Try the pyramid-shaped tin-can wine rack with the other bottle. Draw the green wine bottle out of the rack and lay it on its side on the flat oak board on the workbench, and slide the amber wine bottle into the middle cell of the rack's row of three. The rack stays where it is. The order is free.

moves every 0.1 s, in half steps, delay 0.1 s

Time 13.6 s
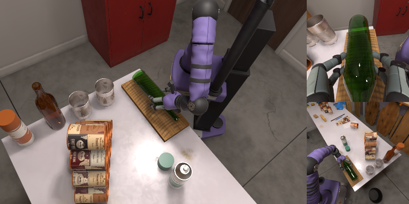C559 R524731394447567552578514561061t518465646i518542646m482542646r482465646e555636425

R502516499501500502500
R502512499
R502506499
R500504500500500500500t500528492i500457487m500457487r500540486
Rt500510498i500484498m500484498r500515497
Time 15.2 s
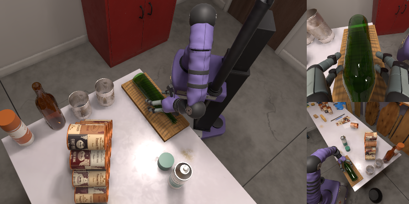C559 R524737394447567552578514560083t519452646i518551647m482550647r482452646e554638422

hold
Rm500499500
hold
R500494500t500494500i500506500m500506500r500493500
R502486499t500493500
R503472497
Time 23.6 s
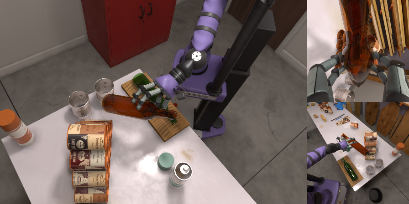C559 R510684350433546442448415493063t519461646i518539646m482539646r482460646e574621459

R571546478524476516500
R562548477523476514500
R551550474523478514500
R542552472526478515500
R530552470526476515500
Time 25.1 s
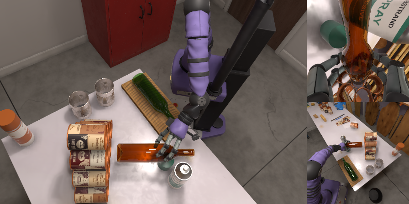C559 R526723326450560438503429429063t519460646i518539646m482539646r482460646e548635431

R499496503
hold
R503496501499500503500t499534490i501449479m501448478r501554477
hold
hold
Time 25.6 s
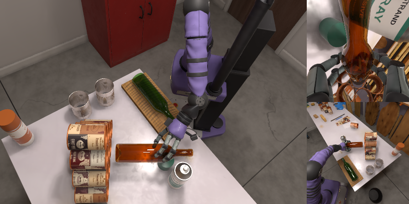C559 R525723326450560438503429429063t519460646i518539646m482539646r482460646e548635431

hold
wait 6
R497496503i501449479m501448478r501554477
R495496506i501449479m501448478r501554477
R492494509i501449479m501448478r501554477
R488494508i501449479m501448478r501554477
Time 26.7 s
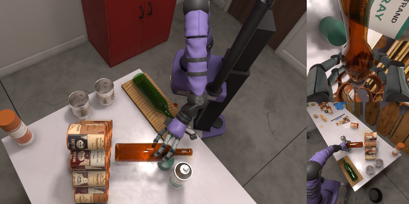C559 R525722327450560438504429429063t519460646i518539646m482539646r482460646e548635432

R485496505i501449479m501448478r501554477
R484496503i501449479m501448478r501554477
R484496501i501449479m501448478r501554477
R482496501i501449479m501448478r501554477
R481498500i501449479m501448478r501554477
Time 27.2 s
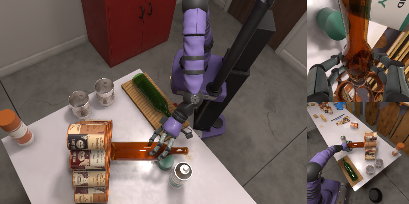C559 R520722328450560438503429429063t519460646i518539646m482539646r482460646e547634433

R483498499i501449479m501448478r501554477
R485496500i501449479m501448478r501554477
R488498502i501449479m501448478r501554477
R494498502i501449479m501448478r501554477
R501498502500498500500i501449479m501448478r501554477
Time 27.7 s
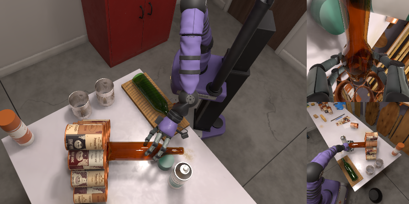C559 R516722328450560438503429429063t519460646i518539646m482539646r482460646e546635433

R503496501i501449479m501448478r501554477
Ri501449479m501448478r501554477
Ri501449479m501448478r501554477
Ri501449479m501448478r501554477
Ri501449479m501448478r501554477
R503496501i501449479m501448478r501554477
Ri501449479m501448478r501554477
Ri501449479m501448478r501554477
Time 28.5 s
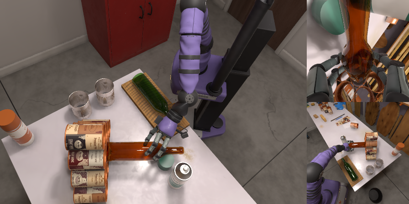C559 R516722328451560437504429429063t519460646i518539646m482539646r482460646e546635434

Ri501449479m501448478r501554477
Ri501449479m501448478r501554477
Ri501449479m501448478r501554477
R496498501i501449479m501448478r501554477
R494498500i501449479m501448478r501554477
R492496500i501449479m501448478r501554477
R492496500i501449479m501448478r501554477
R492496500i501449479m501448478r501554477
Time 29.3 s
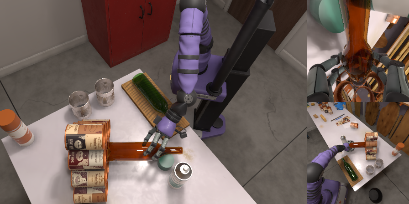C559 R515722327451560437504429429063t519460646i518539646m482539646r482460646e545635434

Ri501449478m501448477r501554477
Ri501449478m501448477r501554477
Ri501449479m501448478r501554477
Ri501449479m501448478r501554477
Ri501449479m501448478r501554477
R494498502i501449479m501448478r501554477
R482498501i501449479m501448478r501554477
R463498501i501449479m501448478r501554477
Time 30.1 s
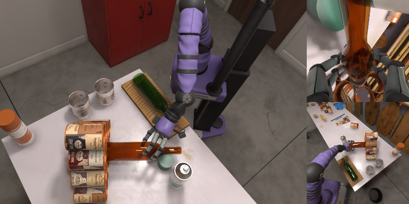C559 R514722327451560437504429429063t519460646i518539646m482539646r482460646e545635434

R446496500i501449479m501448478r501554477
R433496500i501449479m501448478r501554477
R427498500i501449479m501448478r501554477
R431498500i501449479m501448478r501554477
R437498500i501449479m501448478r501554477
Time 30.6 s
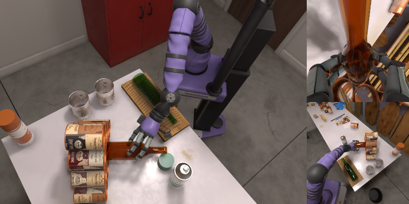C559 R498722327451560437504429429063t519460646i518539646m482539646r482460646e539638434

R450498501i501449479m501448478r501554477
R460498500i501449479m501448478r501554477
R471496501i501449479m501448478r501554477
R479496500i501449479m501448478r501554477
R489498499500500500500t500518497i501472494m501471493r501530493
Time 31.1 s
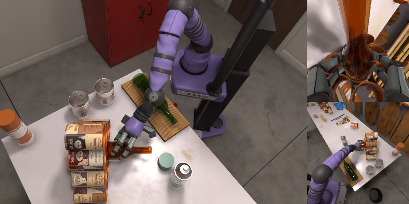C559 R484722327451560437504429429063t519460646i518539646m482539646r482460646e535640434

Rt501500500i500499500m500499500r500500501
R501498502t500499500i500501500m500501500r500499500
Rt500499500i500501500m500502500r500499500
R500498500500500500500t499500500i500502500m500502500r500500499
Rt500499500i500502500m500502500r500499500
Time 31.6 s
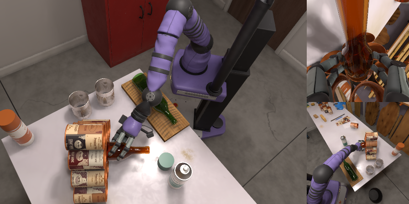C559 R483723326451560437504429429068t519457646i518541646m482541646r482457647e534641434

Rt500498500i500503500m500503500r500498500
hold
R501500502
hold
Rm500501500
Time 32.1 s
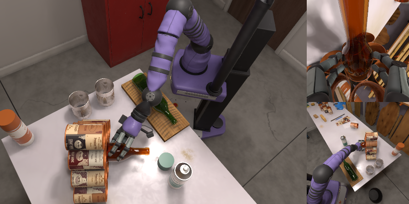C559 R483722326451560437504429429074t519455646i518544646m482544646r482455646e534641434

hold
hold
hold
R519500500
R538500501
R555500502
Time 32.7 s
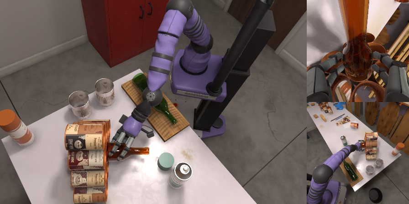C559 R484723327451560437504429429074t519455646i518544646m482545646r482455646e535640434

R561502502t500503500i500497500m500497500r500503500
R547500502t500509500i500491500m500491500r500509500e509492503
R525500501t500512500i500488500m500488500r500512500e501498504
R509502501t500512500i500488500m500488500r500512500e503500501
R508500500t500512500i500488500m500488500r500512500
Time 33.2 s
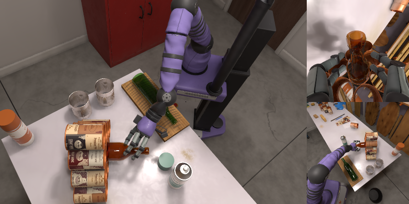C559 R497723327451560437504429429059t519462646i518537646m482538646r482462646e538638434

R506498500t500503500i500495500m500495500r500505500
R506498500t500515496i500478494m500478494r500522494
R506500500t500510497i500485496m500483495r500517495
R506500500t500505499i500493499m500490498r500509498
R506500500i500500501m500493499
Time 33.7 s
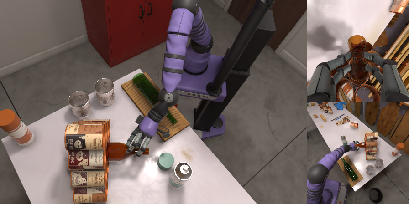C559 R499723327451560437504429429024t519479644i518519644m482526646r482474646e539638434

R506500500t500500501i500498500m500492499r500508499
R506500500m500491498r500509498
R506500500t500500501i500499500m500494499r500506499
hold
hold
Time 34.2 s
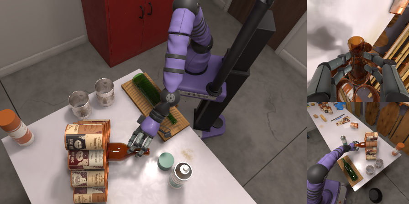C559 R500723327451560437504429429026t519478646i518520645m482524646r482476646e540637434

R487500500t500500499i500499499
R475500499
R465502500i500499499m500497499r500503499
R464502499t500498500i500501500m500498499r500502499
R464502499t500498502i500504502m500501501r500498501
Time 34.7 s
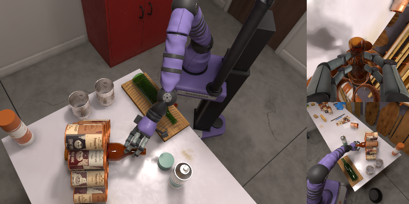C559 R496722327451560437504429429027t519478645i518521645m482524646r482477645e538638434

R464502499i500504502
R470502499r500497502
R485500498i500501500r500499501
hold
Rm500498500r500501500
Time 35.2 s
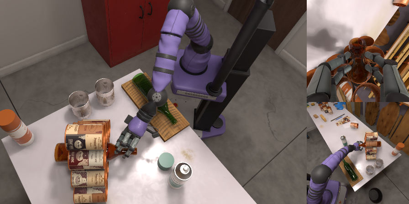C559 R488723327451560437504429429033t519476647i518525647m482526647r482474647e536640434

hold
R496500499
R487500500
R479500500m500498500r500502499
R479500498
R483500499
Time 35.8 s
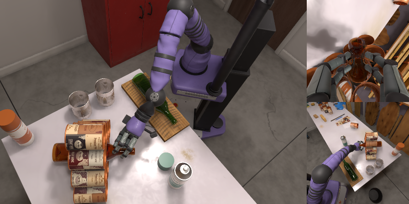C559 R486723327451560437504429429033t519476647i518525647m482525647r482475647e535640434

R489500499
hold
hold
Rm500497499
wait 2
R505498503t500499500m500498499r500501500
R511492509t500493500i500506500m500504499r500495500
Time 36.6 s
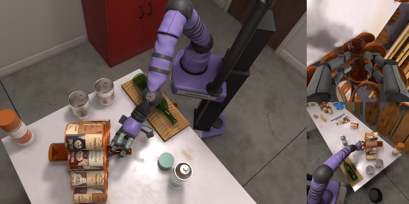C559 R483723326451560437504429429033t519476647i518525647m482525647r482475646e534641434

R522486516t500488499i500512500m500512499r500488500
R532478522t500484500i500516500m500518500r500483500
R543468531t500483500i500518500m500520501r500481500
R552460540
R556456546
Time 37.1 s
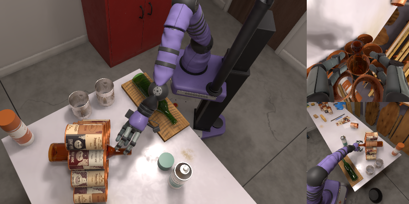C559 R490718332451560437504429429065t519459647i518540647m482540646r482460647e540635439

R554458546
R540468536
R525480521i500501500
R511492509
hold
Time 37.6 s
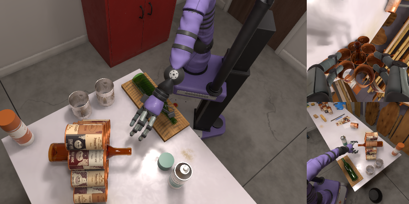C559 R502708342451560437504429429079t519453647i518547647m482548647r482453646e555626449

hold
R500500500
hold
hold
hold
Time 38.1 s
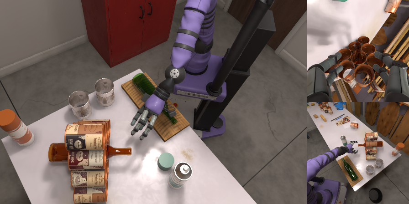C559 R503708343451560437504429429079t519453647i518548647m482548647r482453646e556626449

hold
hold
hold
hold
hold
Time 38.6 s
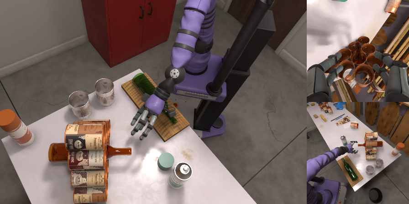C559 R503708343451560437504429429079t519453647i518548647m482548647r482453646e556626449

done
